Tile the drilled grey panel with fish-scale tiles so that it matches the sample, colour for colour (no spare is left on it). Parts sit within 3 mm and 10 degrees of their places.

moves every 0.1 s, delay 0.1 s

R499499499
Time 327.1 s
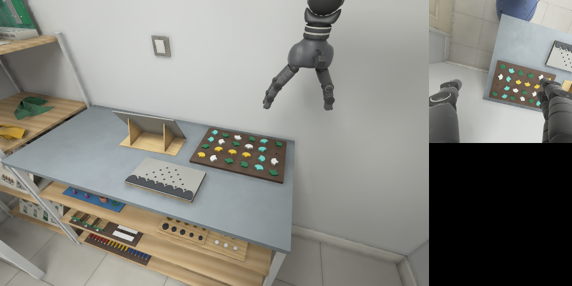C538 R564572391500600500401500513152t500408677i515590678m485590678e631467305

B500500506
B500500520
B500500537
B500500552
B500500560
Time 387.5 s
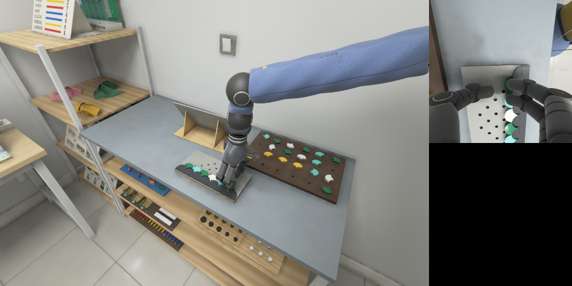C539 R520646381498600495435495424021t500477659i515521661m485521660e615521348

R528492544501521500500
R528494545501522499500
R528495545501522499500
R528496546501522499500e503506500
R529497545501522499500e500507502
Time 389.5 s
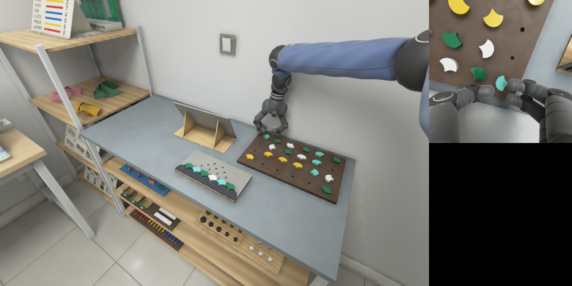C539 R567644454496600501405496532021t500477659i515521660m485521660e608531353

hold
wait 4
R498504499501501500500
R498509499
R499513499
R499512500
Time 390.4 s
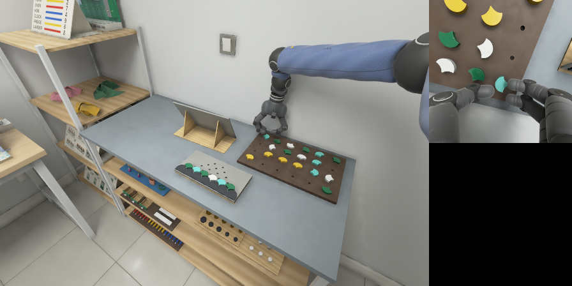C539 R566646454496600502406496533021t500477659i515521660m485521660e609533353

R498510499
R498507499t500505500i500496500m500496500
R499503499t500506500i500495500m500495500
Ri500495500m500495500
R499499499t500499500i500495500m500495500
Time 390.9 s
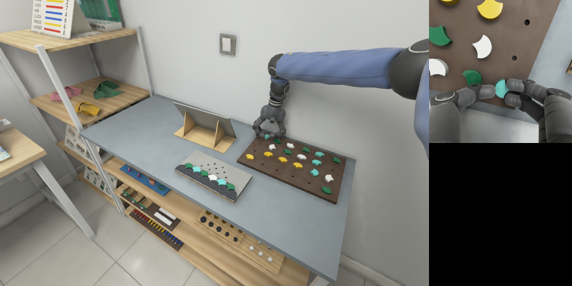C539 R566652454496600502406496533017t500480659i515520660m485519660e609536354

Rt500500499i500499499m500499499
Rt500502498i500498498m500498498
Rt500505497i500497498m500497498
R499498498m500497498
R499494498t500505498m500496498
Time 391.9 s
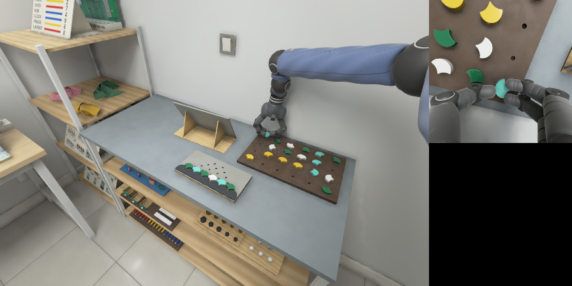C539 R566648454496600502405495532014t500481658i515518660m485517660e609534353

R481492475500489500500e507490495
R474492466500485500500e508487494
R468493460500482500500e508488494
R465494459499481500500
R462496459499481500500
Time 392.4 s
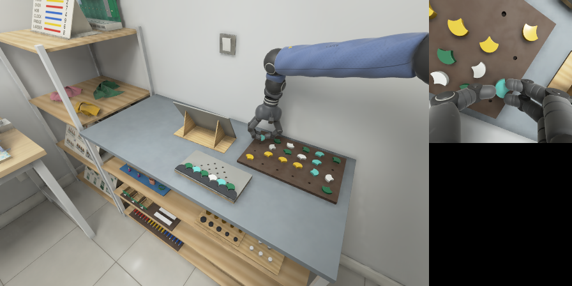C539 R555644440496600502401496511014t500481658i515518660m485517660e615527350

R461497461499480500500
R459497463499480501500e491492502
R457497466499481501500
R454499468499481500500
R453500470499480500500
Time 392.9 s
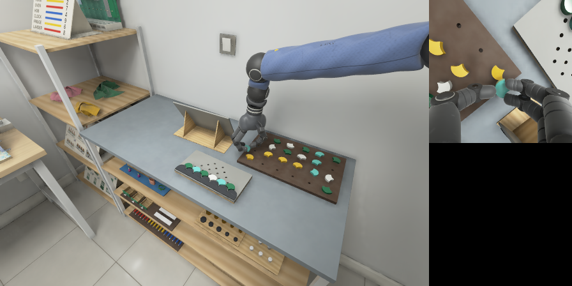C539 R535643420496600500403496475014t500481658i515518660m485517660e613521349

R451500474499480500500
R450500477499481500500e470497510
R448500482500481501500e464497511
R448500485500481501500e461498511
R449500489500482500500e458500511
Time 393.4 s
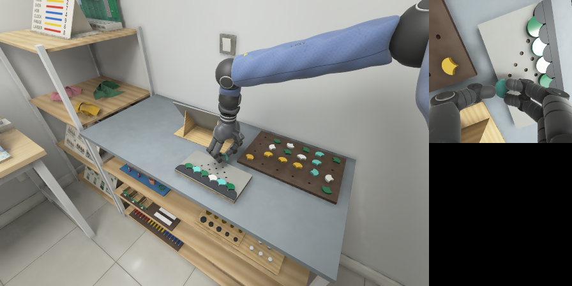C539 R509644407497600498419496442014t500481658i515518660m485517660e597518354

R452500493500483500500e457502510
R458501496500485500500e463501507
R466501498500488501500e468503506
R475500499500491501500e477502504
R484500500500494500500
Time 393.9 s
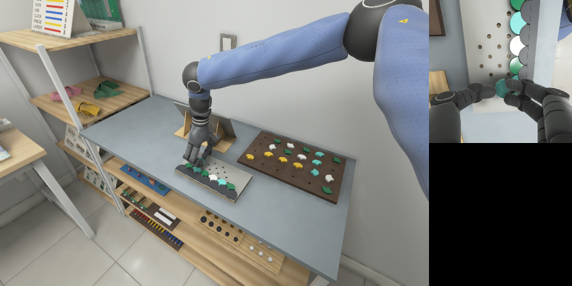C539 R488645404498600497438496422014t500481658i515518660m485517660e577517358

R491500500
R496500500
R498500499501500501500
hold
R499499499500500500500
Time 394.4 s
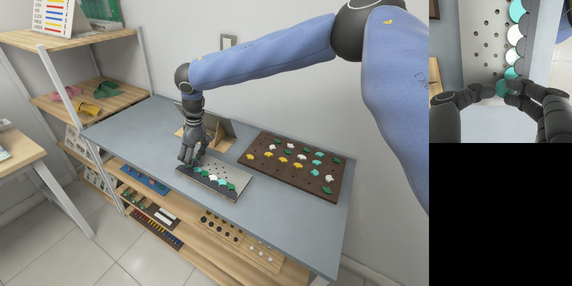C539 R482645404498600496443496418014t500481658i515518660m485517660e573518359

hold
hold
hold
hold
R500499499
hold
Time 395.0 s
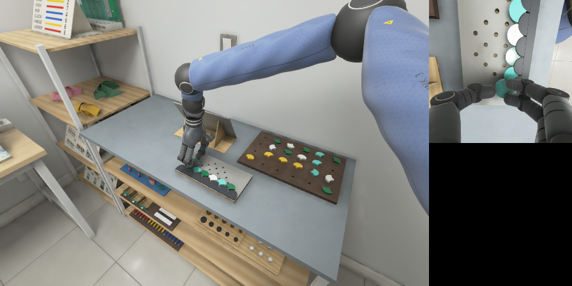C539 R482646404497600496444496418014t500481658i515518660m485517660e573518359

hold
hold
Rt500504499
hold
hold
R500500499i500495497m500495498
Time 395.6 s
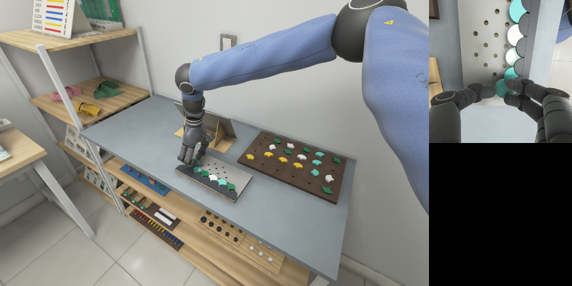C539 R482646404497600496444496418014t500481659i515517660m485517660e573518359

R501502500501500499500
R501504500501501498500
R500505499
R499505499
R499504499
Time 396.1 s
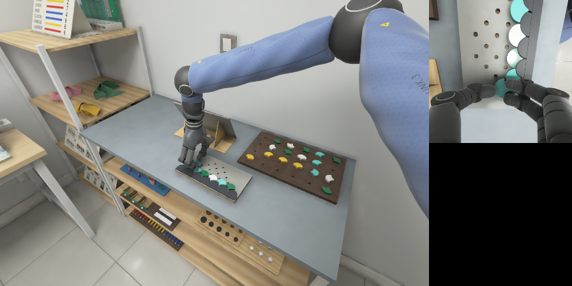C539 R483648404499600497443497418014t500480660i515517659m485516660e572519359

R499503499
R499503498
Rt500506497i500496499m500496498
R499501499
hold
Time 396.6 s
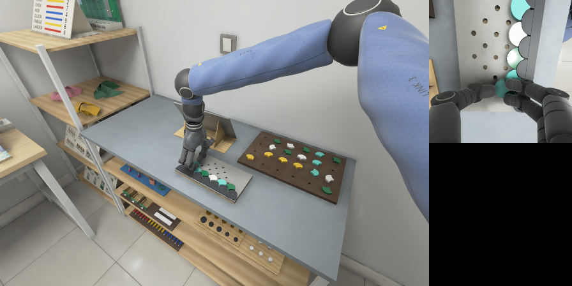C539 R482650404499600497443497418014t500480660i515517660m485516660e572520360

hold
hold
Rt500503498i500498499m500498499
Rt500501500i500499500m500499500
Rt500499500i500501500m500501500
Rt500497500i500503500m500503500
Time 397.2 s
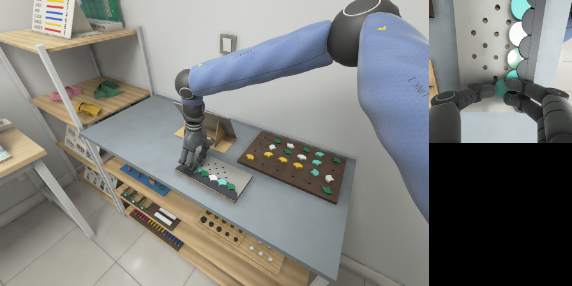C539 R482650404499600497443497418014t500480660i515517660m485516660e572520360

Rt500496500i500504500m500504500
hold
hold
hold
Ri500501500m500501500
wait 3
R499496499
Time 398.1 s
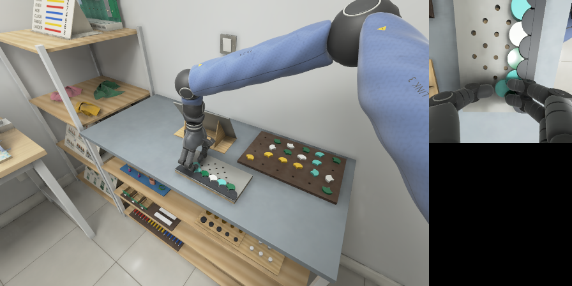C539 R483650404499600497443497418022t500476660i515521660m485521660e572520360

R500492499
R506488501t500500499
R515485503500502500500t500501499
R528485506500504500500
R538487508500504500500e531493493
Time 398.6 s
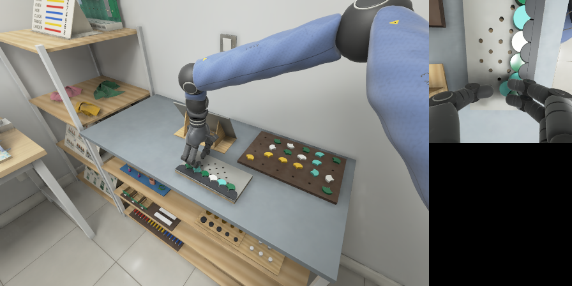C539 R487645405499600497441497419022t500476659i515521660m485521660e575518359

R545491509500505500500e535495492
R548494510500506500500e535498492
R549496511499506500500e536500491
R549497510499505500500e534501491
R549499510500505500500e533502491
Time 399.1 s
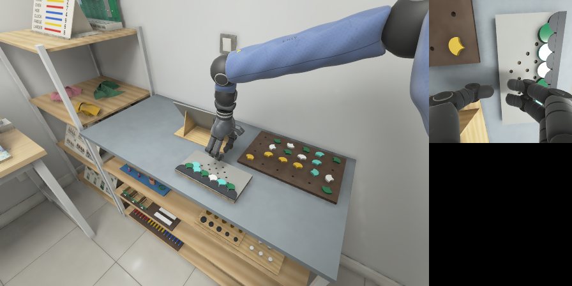C539 R509642410498600497434497425022t500477659i515521660m485521660e594515354

R548500510500506500500e531504491
R544501509500505500500e526505492
R539502508500504500500e523504492
R529502506500504500500
R520502504
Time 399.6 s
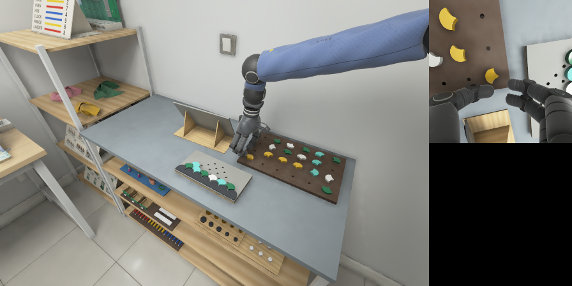C539 R536643416496600497427495432022t500477659i515521660m485521660e610515348

R511502502500501499500
R505501501
hold
hold
R499499499
hold
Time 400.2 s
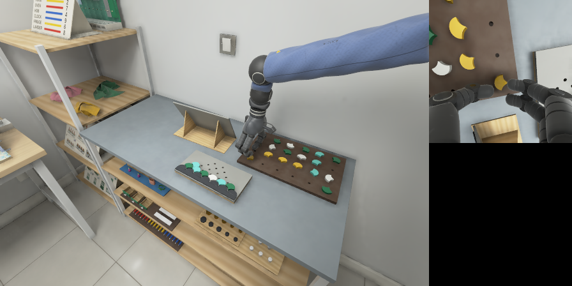C539 R540644417497600497426496433022t500477659i515521660m485521660e614516347

hold
hold
hold
R498498499
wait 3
R499505499500501500500
R500510500
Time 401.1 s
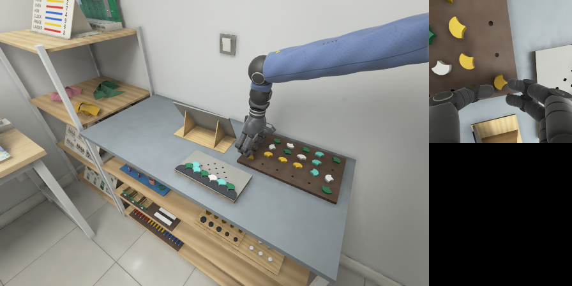C539 R540644417497600497426496433022t500477659i515521660m485521660e613516347

R500514500500501500500
R500513499
R499511498500501500500
R499507499t500505499i500496500m500496500
R499503500i500495500m500495500
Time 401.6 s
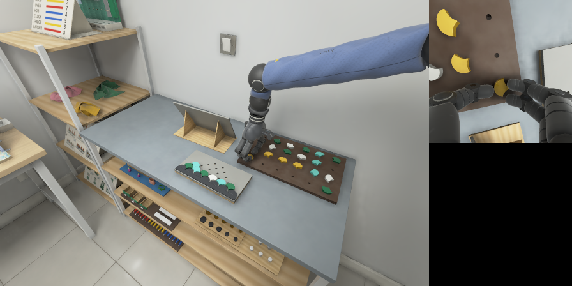C539 R540651417497600497425495434021t500477659i515521660m485521660e614521349

R499501499t500505500i500495500
Rt500500501i500499500m500495500
Rt500499500m500499500
Rt500501499i500498499m500499499
Rt500503498i500497498m500498498
R499499499
R499495499
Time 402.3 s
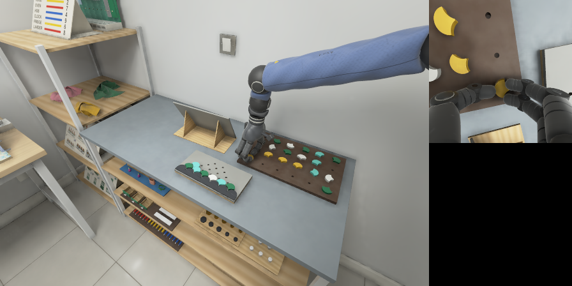C539 R540652417497600497425495434015t500480658i515518660m485517660e614522349

R499491499
R499487500t500504499i500496499m500496499
R498486499
R492487497500499500500
R483488493500498500500t500503498m500497498e490492502
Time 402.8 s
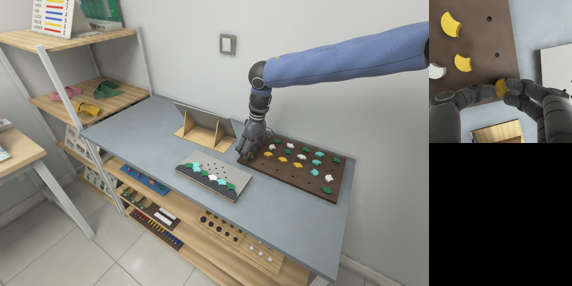C539 R540648417497600497425495434014t500480659i515517660m485516660e614519348

R469490488500496500500
R458491485500494499500
R452494482500493499500i500497499
R449496481500493500500
R448499480500493501500e469500510
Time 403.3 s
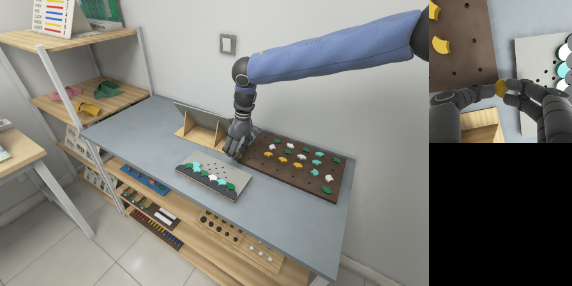C539 R523643411498600497431496428014t500480659i515517660m485516660e604516351

R448499480500492501500
R451500481500493500500
R454501483500494500500
R462502486500495500500
R472502489500496501500
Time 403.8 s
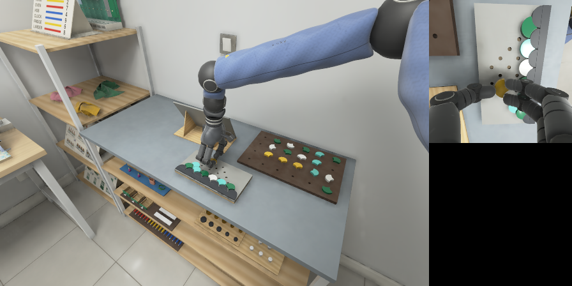C539 R497644401498600497440496420014t500480659i515517661m485516660e587516356

R485502493500497501500
R493501497
R497500499
hold
hold
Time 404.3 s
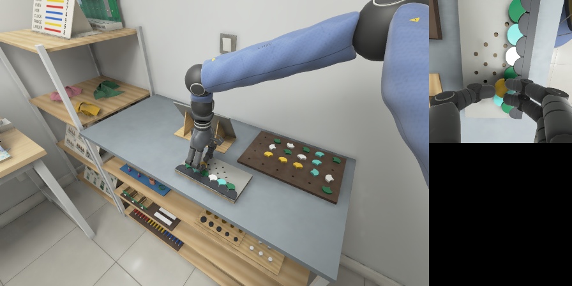C539 R490645398497600497444496417014t500480659i515517661m485516660e582517357

hold
hold
hold
hold
hold
hold
R500499499
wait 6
R500500499500500499500
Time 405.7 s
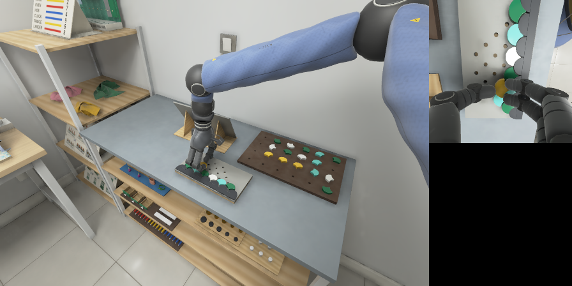C539 R490645398497600496444496417014t500480659i515517661m485516660e582517357

R500502499501499498500
R500504499501499497500e489497501
R500504499e491501502
R500504499e496504502
R500505499
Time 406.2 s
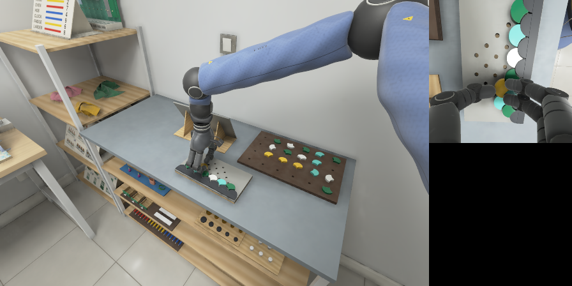C539 R491647398500600497445498417014t500480659i515517661m485516660e580516358

R499504499
R498503498
R498502499
hold
R499500499t500504498m500498500
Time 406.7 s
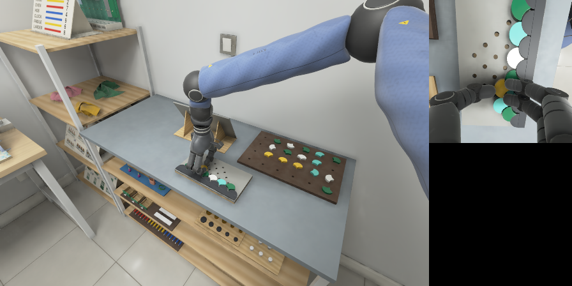C539 R490650398500600497445498417014t500480659i515517661m485516660e579518358

hold
hold
hold
R499499499t500503498i500498498m500499499
R499498499t500501500i500499500m500499500
R499496499t500499500i500501500m500501500
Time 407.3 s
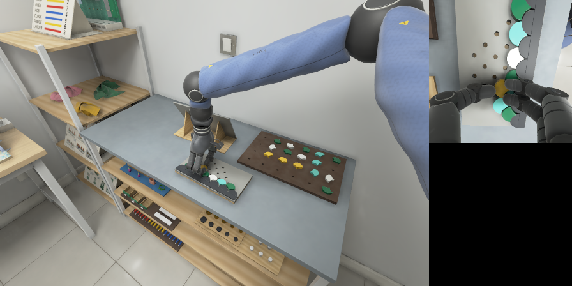C539 R490650398500600497445498417014t500480659i515517661m485516660e579518358

R500493499t500497500i500502500m500502500
R506490501t500496500i500504500m500504500
R515489504500501500500t500498500i500504500m500505500
R527489507500503500500
R537490510500504500500
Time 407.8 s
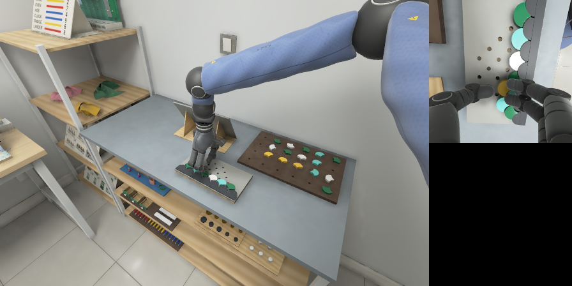C539 R494646399500600497444498417021t500476659i515520661m485519660e583516357

R544491512500504500500e532495491
R547492513500504500500e532495490
R547493513500504500500e532498490
R547495513499504500500e532501490
R548497513500504500500e531501489
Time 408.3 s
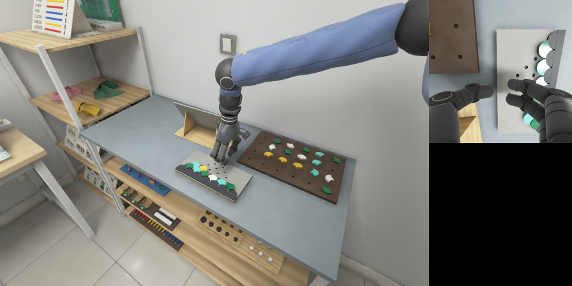C539 R514643405499600497439498421022t500477659i515521661m485521660e600513352

R548498513500504500500e529502489
R547498513500504500500e526503490
R547498513500504500500e525503490
R548499513500504500500t500501500e524504490
R548500513500504500500e523505490
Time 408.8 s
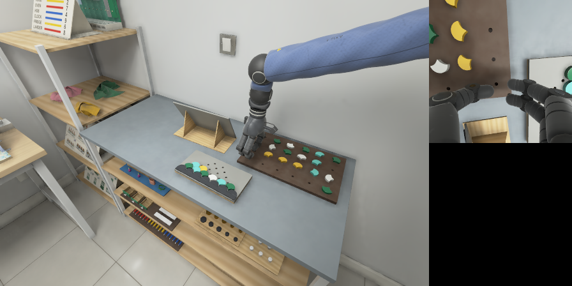C539 R542642413498600497433496426022t500477659i515521661m485521660e616513345

R548500513500504499500
R547500513500504499500
R545500512501504500500
R542501511501504500500
R536501510500503500500e510504495
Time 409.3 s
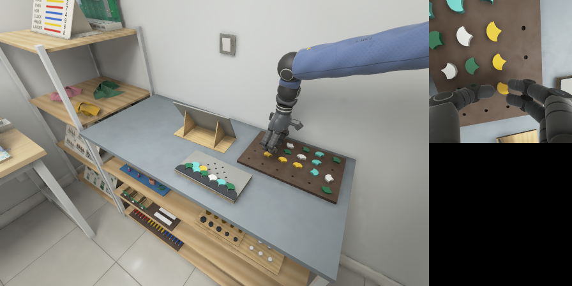C539 R568642420497600497427495431021t500478659i515521661m485521660e628515339

R529501508500503500500
R520500505
R514500503e507512500
R507500502e506514501
R502501500e504514502
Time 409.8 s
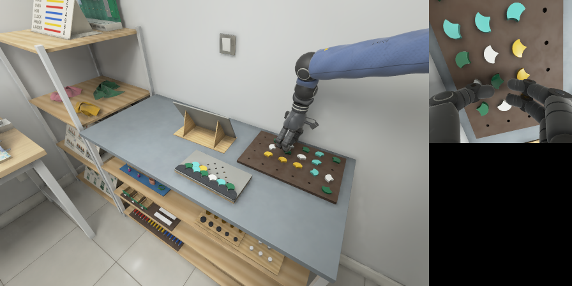C539 R582643425496600497425495434021t500478659i515521661m485521660e633517337

R499500499
hold
hold
hold
hold
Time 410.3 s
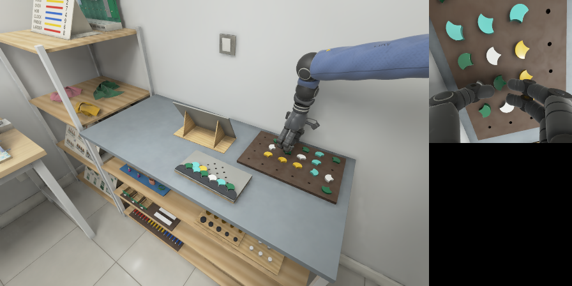C539 R583644425496600497425495434021t500478659i515521661m485521660e635520337

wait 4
R499504501
R500510501
R500513501500499499500
R500513500
R499510500
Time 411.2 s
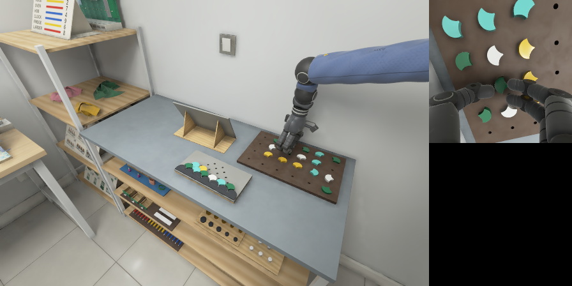C539 R584649426497600497425496434021t500478659i515521661m485521660e634522338

R500507499501500500500t500504500i500495500m500496500
R499503499t500505500i500494500m500495500
Ri500494499m500495500
R499500499t500499500i500498499m500495500
Rm500499499
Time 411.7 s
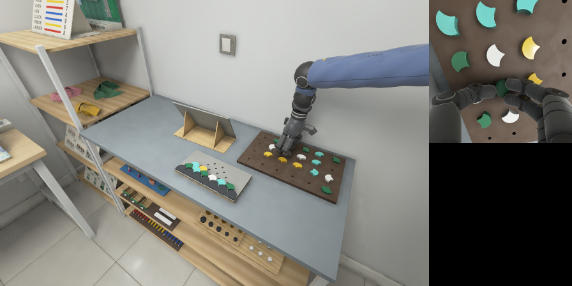C539 R584652426497600498425496434014t500481659i515518661m485517661e634524339

Rt500501498i500497498m500498498
R499500499t500504498i500496498m500497498
R499499499
R499495499t500505498i500495498m500496498
R499491499
R499487499t500503499i500497499m500497499
R498486499
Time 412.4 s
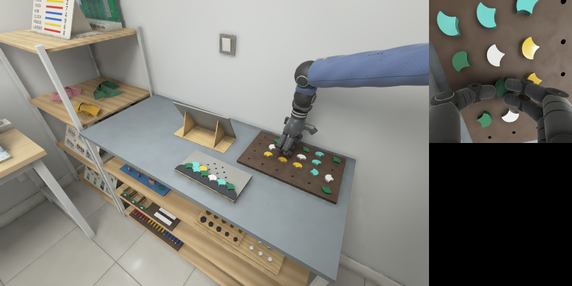C539 R584650426497600497425496434014t500480658i515517660m485517660e634524338

R492488497
R483490493500499500500
R470491488500497500500
R459492484500496500500e487495507
R452494482499496500500e482495510
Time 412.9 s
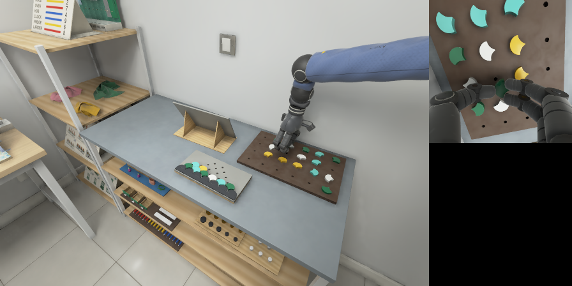C539 R577645423497600498427496432014t500480658i515517660m485517660e633521338

R449494481499496500500e481497511
R448496480500496500500e481500511
R449497480500496500500e481501511
R449498480499496501500e479501512
R449497480499496501500
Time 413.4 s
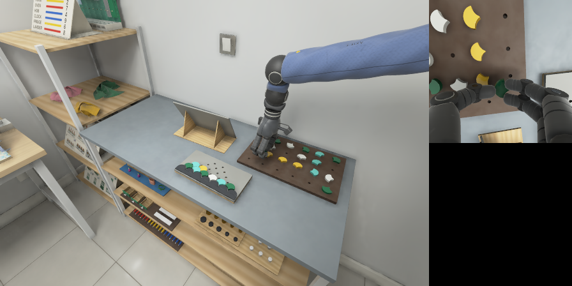C539 R554643414498600497431497428014t500480658i515517660m485517660e624518343

R448499480500496500500
R448500480500495500500
R449500480500495501500e472503513
R449500480499496501500e472502512
R451500481500496501500e471504512
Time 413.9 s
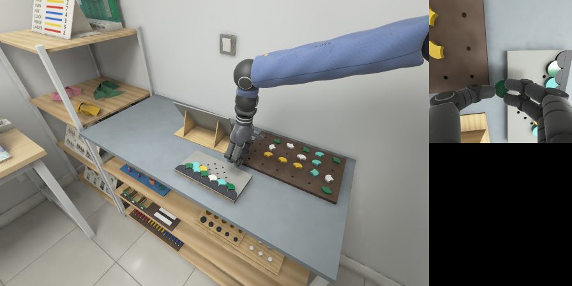C539 R524644403498600497438496422014t500480658i515517660m485517660e610518350

R454501482500496500500e471506512
R461501484500497500500e474505510
R467501487500498501500e478505508
R477501491500498501500
R485500494
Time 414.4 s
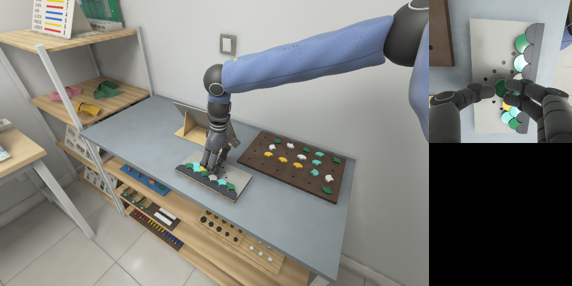C539 R502645394498600497443496418014t500480658i515517660m485517660e595519355

R491500496
hold
R498499499
hold
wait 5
R499499499
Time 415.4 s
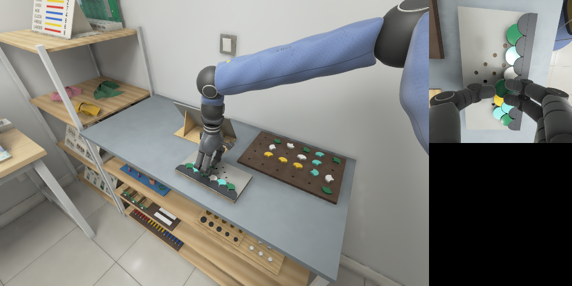C539 R498645393497600497444496418014t500480658i515517660m485517660e593519356

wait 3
R499499499
hold
hold
R500500499500500499500
R501502499
R502503499501501499500
R502504499
R500505499501501499500
